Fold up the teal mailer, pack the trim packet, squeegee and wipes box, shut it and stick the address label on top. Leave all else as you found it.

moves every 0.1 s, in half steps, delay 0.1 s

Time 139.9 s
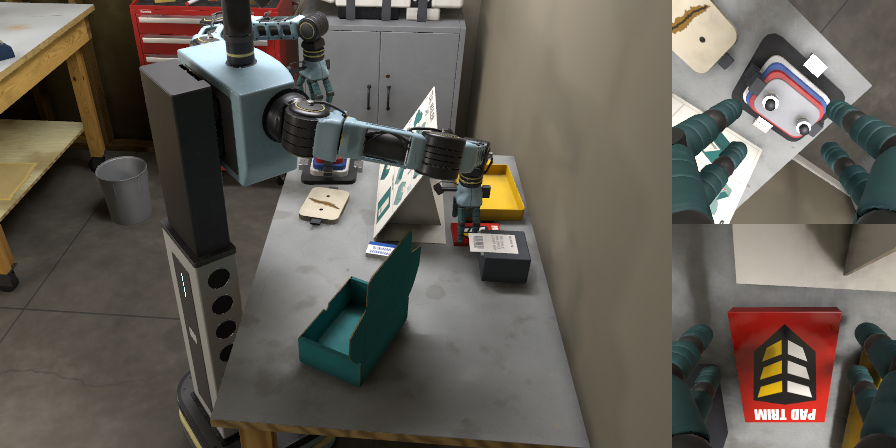C535 R582749604500600500505500600102t518441631i519559631m481559631r481441631e549661542 L482697687500600500445500583059t519538631i519462631m481463631r481538631e412654715

hold
R498516499e499502509
R498504499
hold
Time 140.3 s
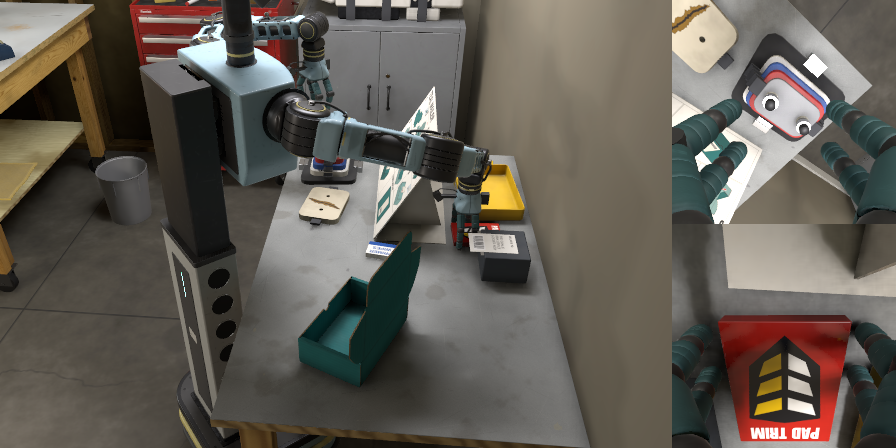C535 R582753604500600500504500600102t518441631i519559631m481559631r481441631e548663544 L482697687500600500445500583059t519538631i519462631m481463631r481538631e412654715

hold
hold
Rt500505500i500494500m500495500r500506500
Rt500511500i500488500m500489500r500512500
Rt500511500i500488500r500512500
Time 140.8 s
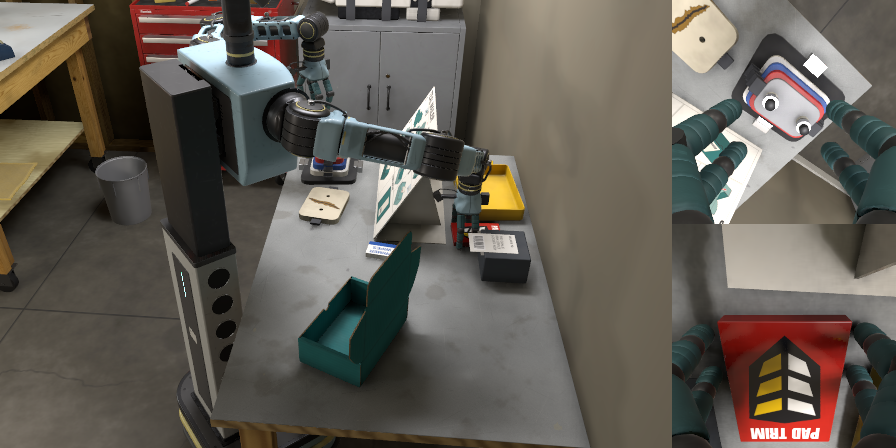C535 R582753604500600500504500600097t518443631i519556631m481557632r481443631e548663544 L482697687500600500445500583059t519538631i519462631m481463631r481538631e412654715

Rt500506500i500495500m500491500r500505500
Rt500501500i500496500m500499500r500503500
Rt500506500i500487501m500490501r500511501
Rt500512501i500479501m500482501r500520501
Rt500514501i500476501m500478501r500523501
Ri500477500r500522500
hold
Rm500480500
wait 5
R498496499
R498488499
R498472499
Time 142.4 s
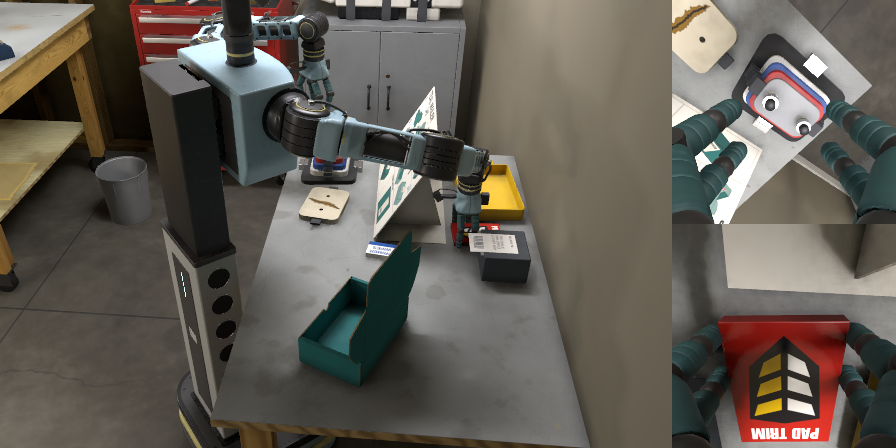C535 R582753604500600500504500600083t518451631i519550631m481550632r481451631e548663544 L482697687500600500445500583059t519538631i519462631m481463631r481538631e412654715

R498446499
R500420500
R507396500
R517382497
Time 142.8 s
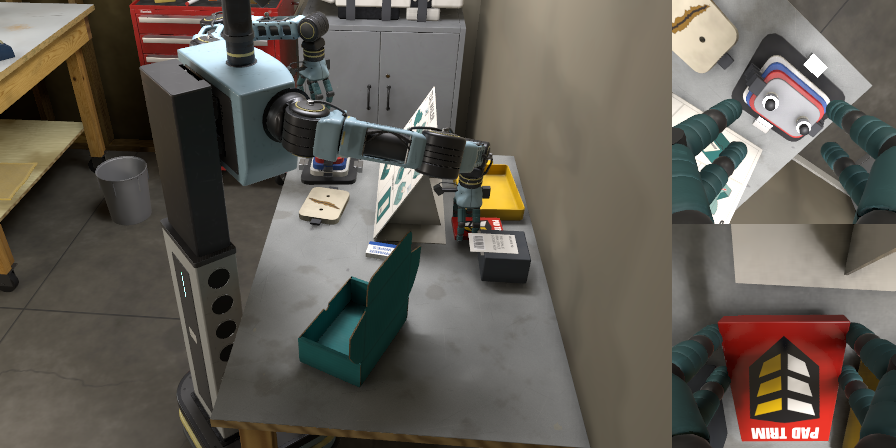C535 R582747604500600500504500600083t518451631i519550631m481550632r481451631e549660542 L482697687500600500445500583059t519538631i519462631m481463631r481538631e412654715

R531376495e502448487
R543376489
R547376482
R544376477
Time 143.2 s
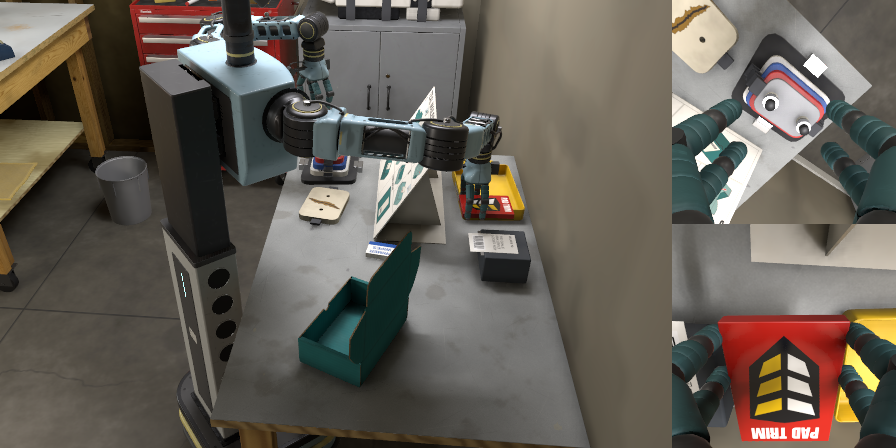C535 R586728604500600500504500600083t518451631i519550631m481550632r481451631e549652539 L482697687500600500445500583059t519538631i519462631m481463631r481538631e412654715

R529374474
R514372473
R500370473e494454481
R492368474e491454479
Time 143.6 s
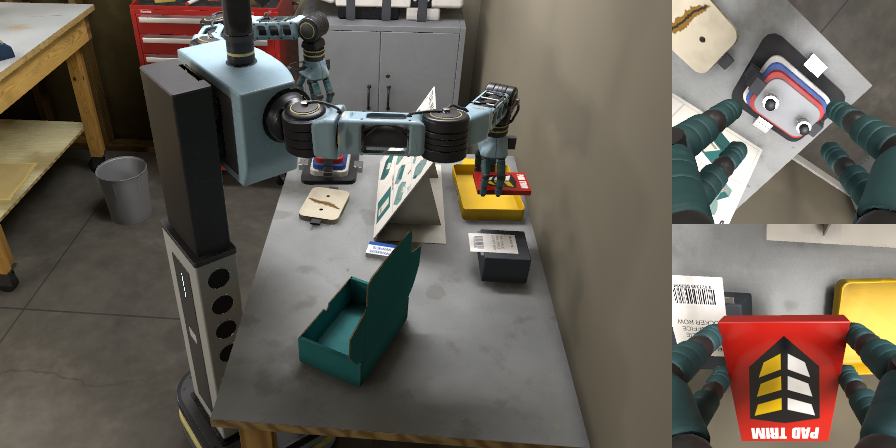C535 R592708600500600500504500600083t518451631i519550631m481550632r481451631e549646536 L482697687500600500445500583059t519538631i519462631m481463631r481538631e412654715

R487368473e490454480
R486374475e491458486
R488410482
R493448490
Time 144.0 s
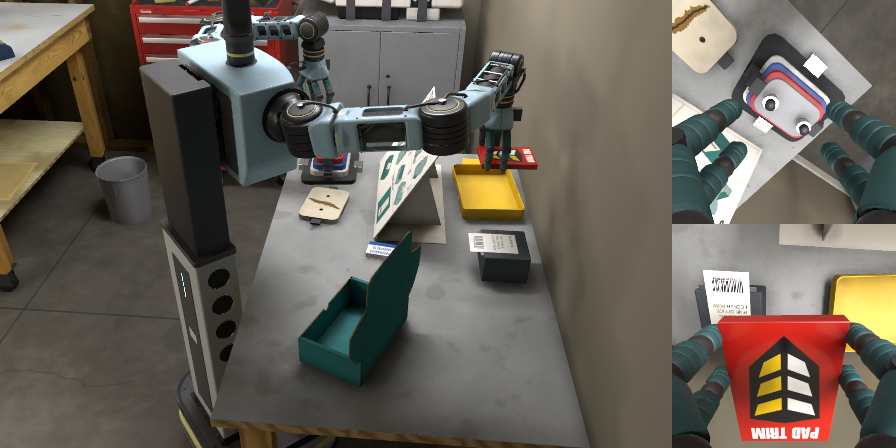C535 R591688596500600500504500600083t518451631i519550631m481550632r481451631e547638532 L482697687500600500445500583059t519538631i519462631m481463631r481538631e412654715

hold
hold
hold
hold
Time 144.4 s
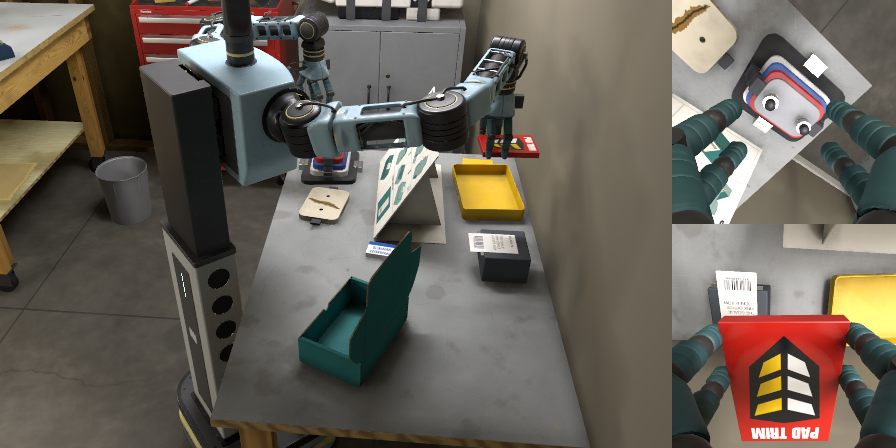C535 R590681595500600500504500600083t518451631i519550631m481550632r481451631e547636532 L482697687500600500445500583059t519538631i519462631m481463631r481538631e412654715

hold
B499500495
B497499487
B494498478
B491497469
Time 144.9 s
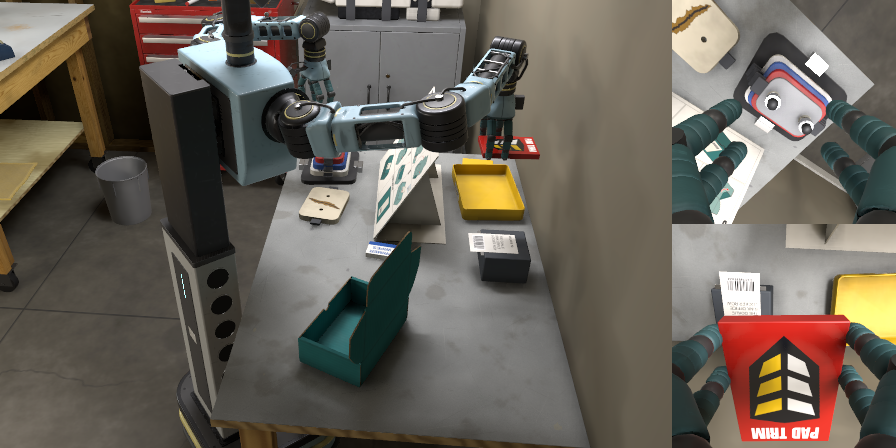C535 R590681592500600500506500600083t518451631i519550631m481550632r481451631e546636530 L483697687500600500446500584059t519538631i519462631m481463631r481538631e413654715

B489496460
B487495452
B485495445
B483495438
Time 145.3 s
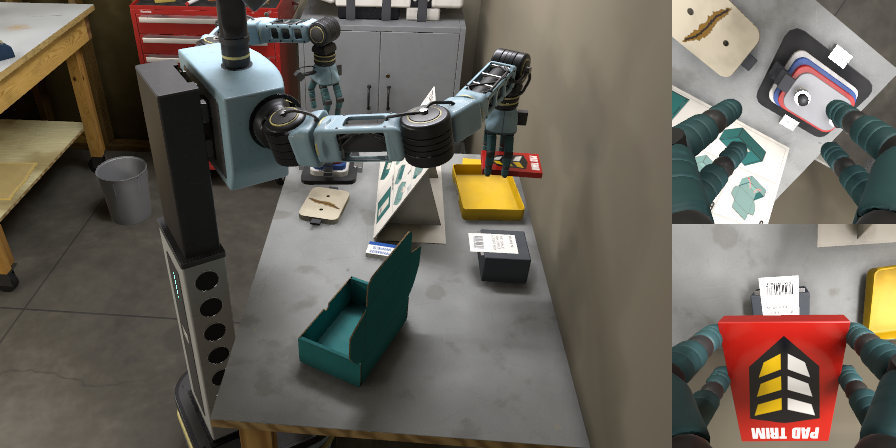C535 R586681571500600500517500599083t518451631i519550631m481550632r481451631e535636514 L491697676500600500456500590059t519538631i519462631m481463631r481538631e425654713

B481494432
B480494427
B479494423
B478494419
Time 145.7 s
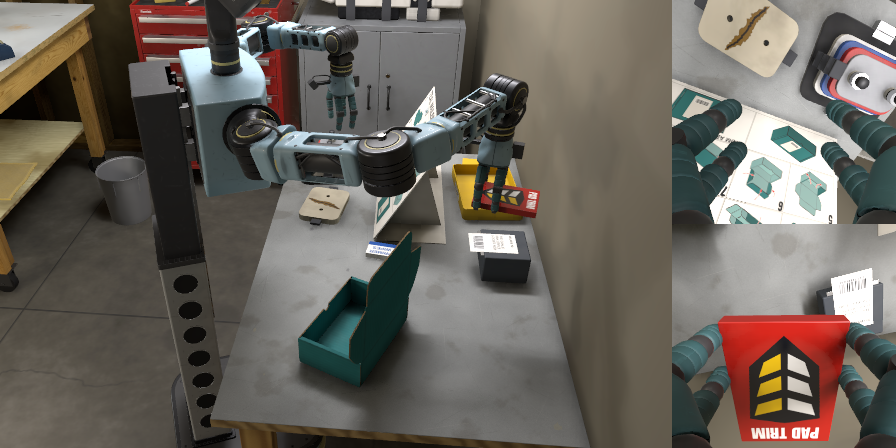C535 R575681535500600500536500593083t518451631i519550631m481550632r481451631e513636489 L502697657500600500474500597059t519538631i519462631m481463631r481538631e444654706

B477493417
B477493416
B477493417
B478493418
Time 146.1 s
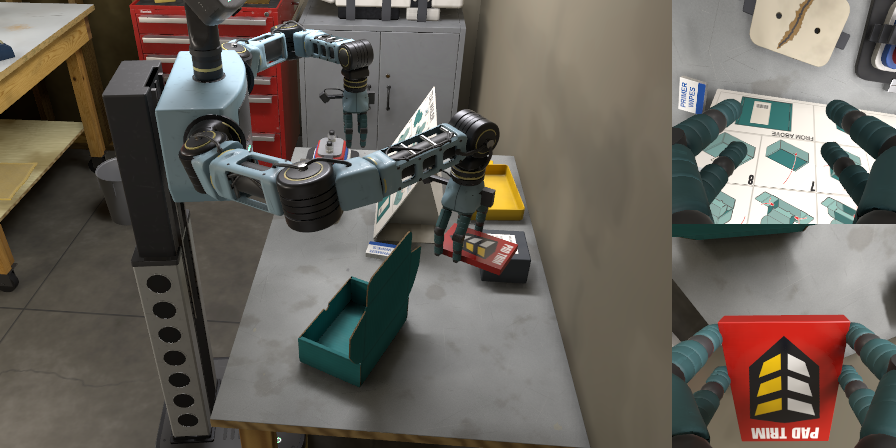C535 R551681495500600500558500582083t518451631i519550631m481550632r481451631e480636465 L510697631500600500499500600059t519538631i519462631m481463631r481538631e466654693

B478493420
B479494422
B480494426
B482495432
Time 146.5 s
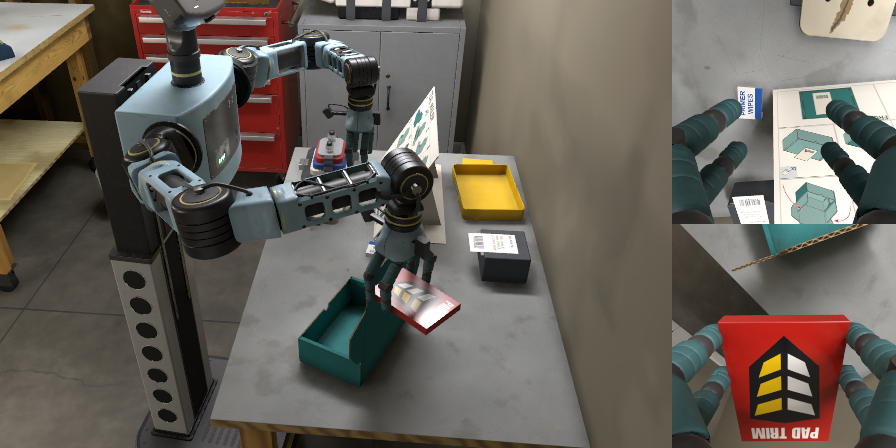C535 R519681463500600500575500566083t518451631i519550631m481550632r481451631e444636451 L511697605500600501522499597059t519538631i519462631m481463631r481538631e483654675

B483495439
B485495445
B487495452
B489496460
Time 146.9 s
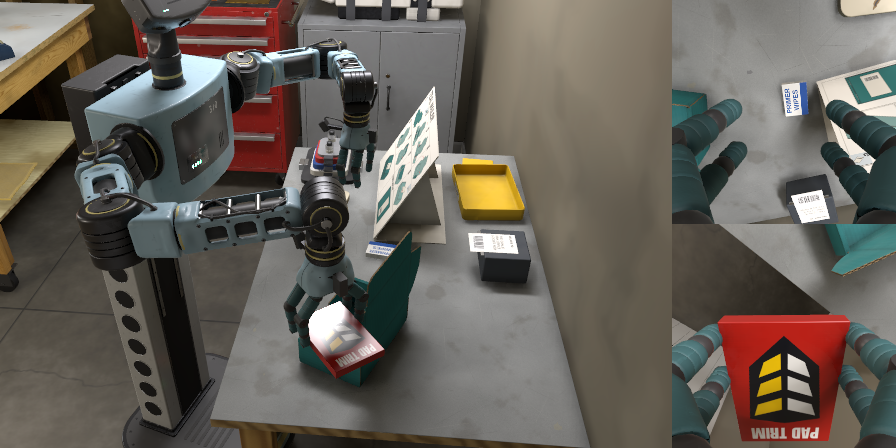C535 R489681443500600500586500551083t518451631i519550631m481550632r481451631e413636446 L508696584500600500540499592059t519538631i519462631m481463631r481538631e494654659

B491497469
B494498478
B497499488
hold
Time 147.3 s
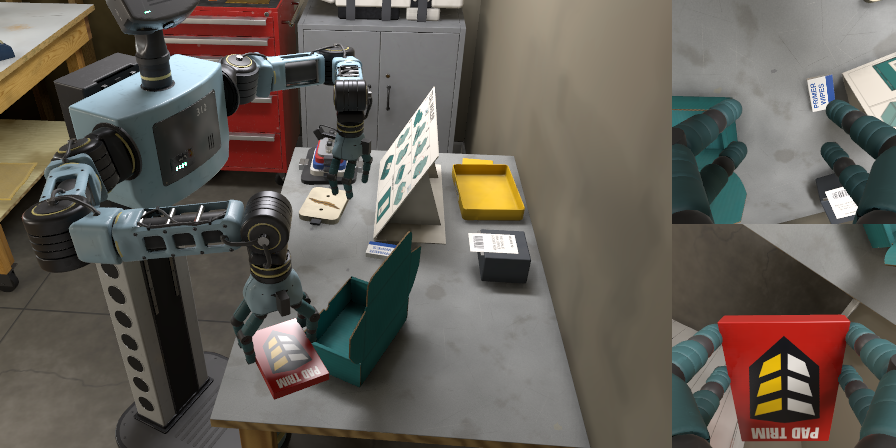C535 R472681435500600500591500542083t518451631i519550631m481550632r481451631e397636445 L505696574501600500549499587059t519538631i519462631m481463631r481538631e498654649

hold
hold
R496498502
hold
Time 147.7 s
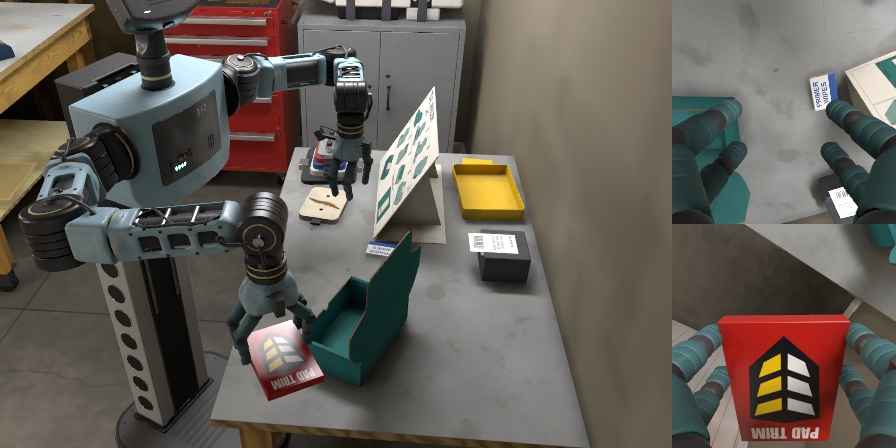C535 R471681435500600500591500541083t518451631i519550631m481550632r481451631e396636445 L505697573500600500549500587059t519538631i519462631m481463631r481538631e498654649

hold
hold
hold
R497500552500470500500
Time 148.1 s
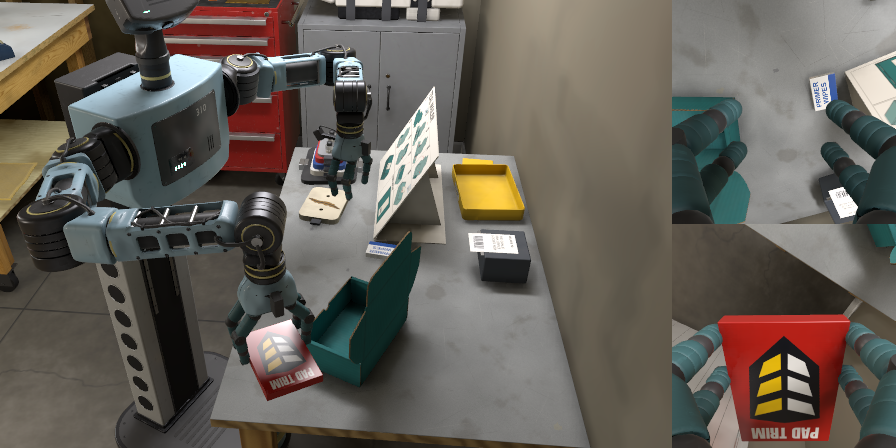C535 R471681435500600500591500541083t518451631i519550631m481550632r481451631e395636445 L505697573500600500549500587059t519538631i519462631m481463631r481538631e498654649

R493500601500440500500
R490504643500414500500
R491510659500404500500
R496522662500400500500e525500506
